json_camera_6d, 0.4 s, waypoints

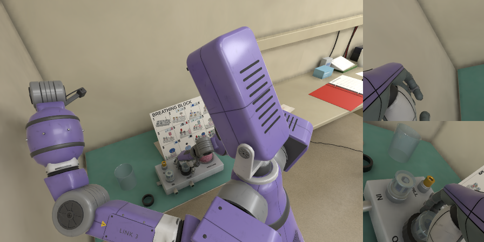R 23 249 1044, 9 79 61, -87 -24 44, 65, tips 15 7 125, 24 87 126, 6 86 125, -11 41 59. L -397 47 680, 7 79 61, 82 31 -48, 12, tips 17 -28 106, 17 -66 108, 6 -43 74, -10 -41 66. Base. Camera 910, -7 -79 -61
{"right": {"position": [0.023, 0.249, 1.044], "rotation": [-0.492, 0.567, -0.661, -0.866, -0.240, 0.438], "gripper": 0.065, "thumb": [0.015, 0.007, 0.125], "index": [0.024, 0.087, 0.126], "middle": [0.006, 0.086, 0.125], "ring": [-0.011, 0.041, 0.059]}, "left": {"position": [-0.397, 0.047, 0.680], "rotation": [0.567, -0.535, 0.626, 0.821, 0.307, -0.482], "gripper": 0.012, "thumb": [0.017, -0.028, 0.106], "index": [0.017, -0.066, 0.108], "middle": [0.006, -0.043, 0.074], "ring": [-0.010, -0.041, 0.066]}, "base": [0.000, 0.000, 0.000]}

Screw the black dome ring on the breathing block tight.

{"right": {"position": [0.023, 0.249, 1.044], "rotation": [0.321, 0.564, -0.761, -0.944, 0.261, -0.204], "gripper": 0.065, "thumb": [0.015, 0.007, 0.125], "index": [0.024, 0.087, 0.126], "middle": [0.006, 0.087, 0.125], "ring": [-0.010, 0.041, 0.065]}, "left": {"position": [-0.397, 0.047, 0.680], "rotation": [0.567, -0.535, 0.626, 0.821, 0.307, -0.481], "gripper": 0.012, "thumb": [0.017, -0.027, 0.106], "index": [0.018, -0.066, 0.108], "middle": [0.006, -0.043, 0.074], "ring": [-0.010, -0.040, 0.065]}, "base": [0.000, 0.000, 0.000]}
